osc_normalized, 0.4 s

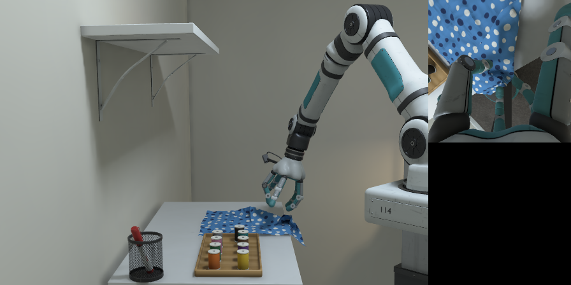R -44 -544 1020, 19 -19 -96, -68 68 -27, 52, tips 0 -34 147, 112 -36 130, 20 28 147, -20 27 147, -113 -36 129. Camera 1167 538 1410, -65 -75 -12, -75 66 -2

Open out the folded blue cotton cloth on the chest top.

[0.381, -0.395, 0.022, 0.143, 0.154, 0.001, 0.35, 0.000, 0.000, 0.000, 0.000, 0.000, 0.000, 0.000, 0.000, 0.000, 0.000, 0.000, 0.000, 0.000, 0.000, 0.000]
